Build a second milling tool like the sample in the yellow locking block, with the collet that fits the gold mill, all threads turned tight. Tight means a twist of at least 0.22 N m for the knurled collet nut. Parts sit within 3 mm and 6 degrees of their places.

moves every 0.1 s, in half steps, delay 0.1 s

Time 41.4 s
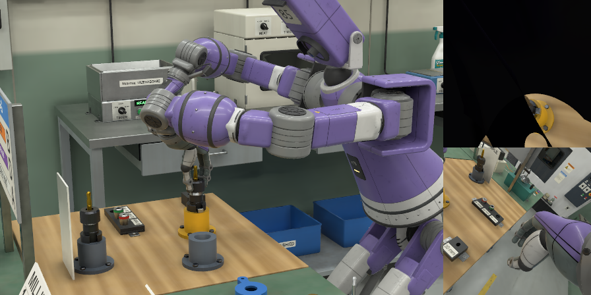C514 R458611737500600500419500441031t515524624i524570625m507570625r490540566e512580816 L482626659501600499445500417032t515477624i523430625m506430625r490457556e532586618

hold
Lt502469489i498517495m500515495
Lt500490498i499505499m500505499
Lt500501500i500499500m500499500
Lt500501500i500499500m500499500
L500504500500494500500t500501500i500498500m500498500e505494494
L500502500500472500500t500501500i500498500m500498500
L500500500499446502500t500506500i500494500m500494500r500501502
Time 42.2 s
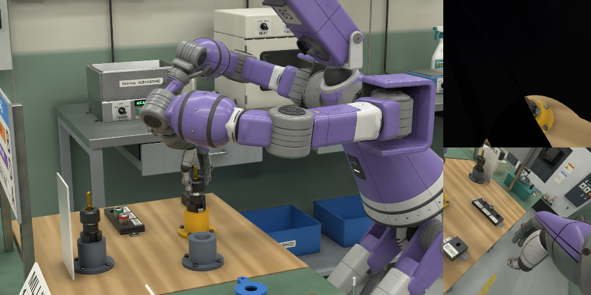C514 R458611737500600499419500441031t515524624i524570625m507570625r490540566e512580816 L481626660501600499447500415038t515480624i523427625m506428625r490457556e533585616

L501500498499418502500t500506500i500494500r500501505
L501500498499402502500t500504500i500496500m501498500r500501505e574494430
L501498498501392503500t500499500i500501500r500501506
L500496500501392503500r500501505
L502498501502396501500r500501504e564472458
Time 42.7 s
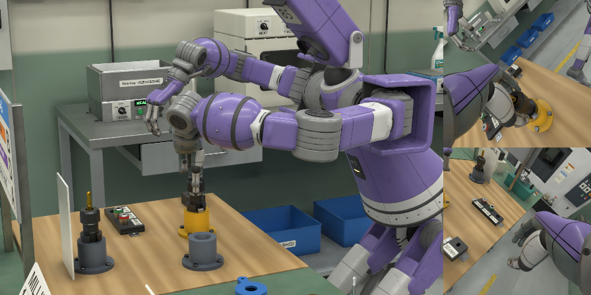C514 R458611736500600499419500441031t515524624i524570625m507570625r490540566e512580816 L481627659501600498513498401048t515485624i523422625m506423625r490458562e546584603

L502498501501398503500r500501502
L502498501501404503500
L501498503501404503500
L499500502502402501500
L499500502499402502500e477490515
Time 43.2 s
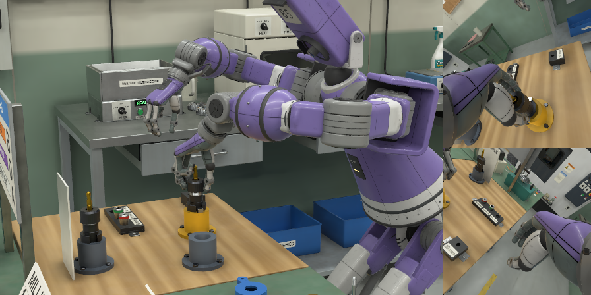C514 R458611737500600499419500441031t515524624i524570625m507570625r490540566e512580816 L482626659501600499586498448045t515483624i523423625m507424625r490460566e557576597

L499498502499396502500
L499498502499392502500e444480541
L498498499499390502500
L500500500497390501500e426466570
L500500500498390499500
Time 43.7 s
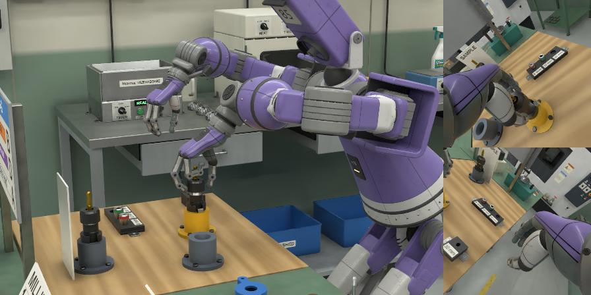C514 R458611737500600500419500441031t515524624i524570625m507570625r490540566e512580816 L482626660500600500594500535045t515483624i523423625m507424625r490460566e547571605

L499500502498392499500e434468583
L501502503498392499500e447444592
L502498501498390499500e459428600
L502498501498390499500e463462587
L500496500498392499500e467486575
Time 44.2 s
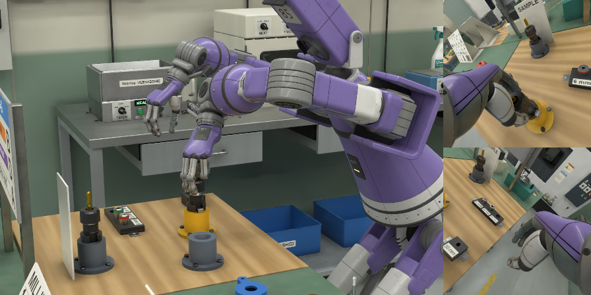C514 R458611737500600500419500441031t515524624i524570625m507570625r490540566e512580816 L482627660500600500524500597045t515483624i523423625m507424625r490460566e532560626

L500500500501400498500t500495500i500505500m500505500e472494564
L500498500500418500500e484490550
L502498501500444500500i500505500m500505500
L500500500500474500500t500501500i500505500m500505500
L500500500500506500500i500499500m500505500
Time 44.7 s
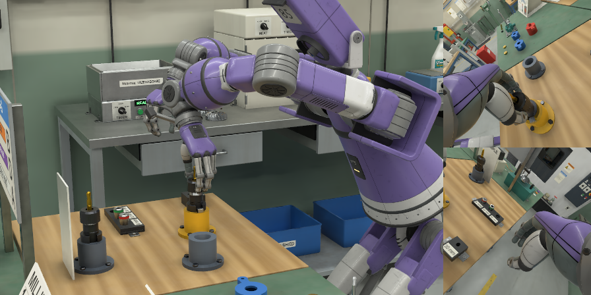C514 R458611737500600500419500441031t515524624i524570625m507570625r490540566e512580816 L482626660500600500449500586037t515480624i524427625m507428625r490460566e526557640

L500500500500538500500t500497500i500501500m500501500
L499500502500568500500t501489498i500504499m500503498r500500498
L497502501500592500500t501484497i499508498m500506497r500500497
L498500499500604500500t500488498r500500497
L498500499500608500500t501487498m500507498r500500497
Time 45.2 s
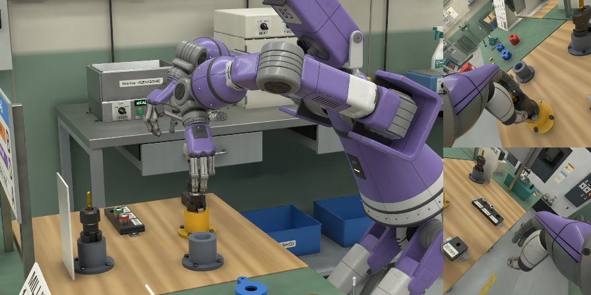C514 R458611737500600499419500441031t515524624i524570625m507570625r490540566e512580816 L482626660500600500486500599035t515478624i524428625m506429625r490460564e529555636

L500500500500608500500t501485497i499508499m500508498r500500497
L499500502500606500500t501484497e554492429
L499500502502608501500r500499497
L499500502500608500500i499509498e565510421
L500500500501610498500
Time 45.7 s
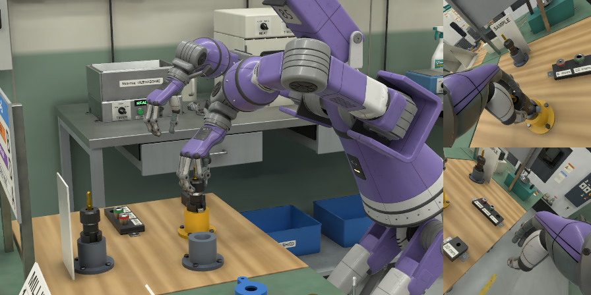C514 R458611737500600499419500441031t515524624i524570625m507570625r490540566e512580816 L482626660500600500573500569034t515478624i524428625m506430625r490459560e541553619

L502502501501608498500r500499498e566526430
L502502501502604501500
L502500501502594501500
L501500503503590499500t502485496r500499499
L501500503501586498500e515528479
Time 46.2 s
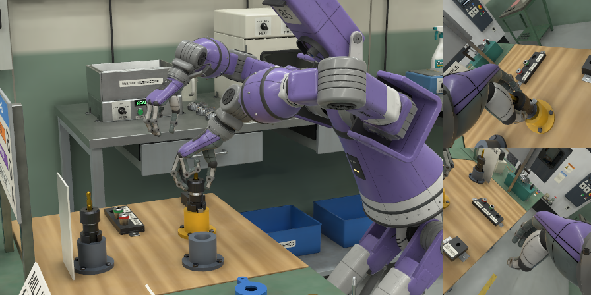C514 R458611736500600499419500441031t515524624i524570625m507570625r490540566e512580816 L482626659500600499599500484034t515478624i524428625m506429625r490458557e556559602

L502502501500582500500e501526489
L502500501500580500500
L502500501501586498500
L502502501501594498500
L502502501500602500500e445550524
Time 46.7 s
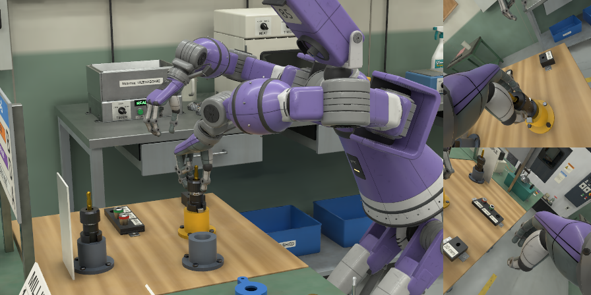C514 R458611737500600500419500441031t515524624i524570625m507570625r490540566e512580816 L482626659500600500556500417034t515478624i524428625m506430625r490457556e554573599

L502500501500606500500
L502500501500610500500
L502500501500608500500e418518569
L502502501498612499500
L502500501497610501500e428502585
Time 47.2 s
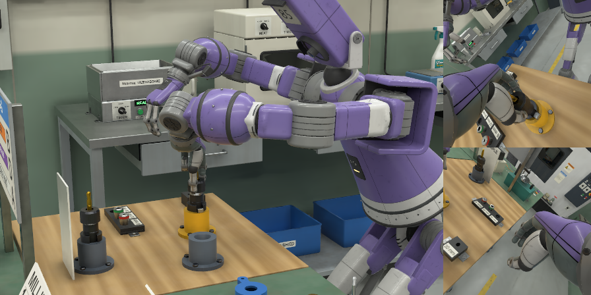C514 R458611737500600500419500441031t515524624i524570625m507570625r490540566e512580816 L482626660500600501476501403034t515478624i524429625m506430625r490457556e540579609

L502500501497594501500
L501500498497576501500
L501500498496544498500e478494538
hold
L501500498497504501500
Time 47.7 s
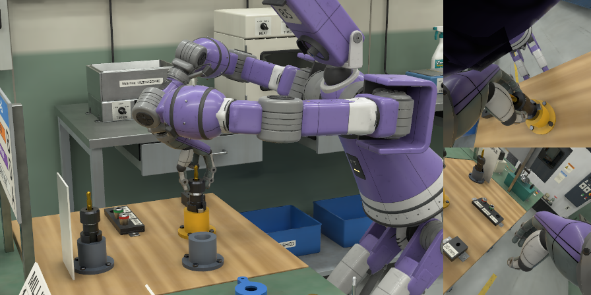C514 R458611737500600500419500441031t515524624i524570625m507570625r490540566e512580816 L482626660500600501417501444034t515479624i524429625m506431625r490457556e527580626

hold
hold
L501500498497498501500t501486498i499506499m500505499
L501500498497494501500t500495499i500502499m500502499
L501500498497472501500t500501500i500499500m500499500
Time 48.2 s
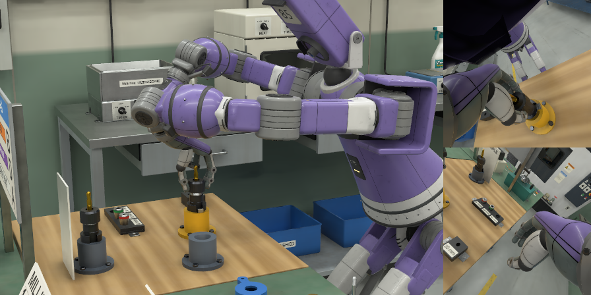C514 R458611737500600499419500441031t515524624i524570625m507570625r490540566e512580816 L482626660500600501416501446034t515479624i524429625m506431625r490457556e527580626

L501500498497446501500t500501500
L499500497498420499500t501501500i500498500m500498500e548496437
L499500497500402500500t501501500i500497500m500497500
L499500497500390500500t501503500i500496500m500496500e579490414
L501498498499390502500t501502500
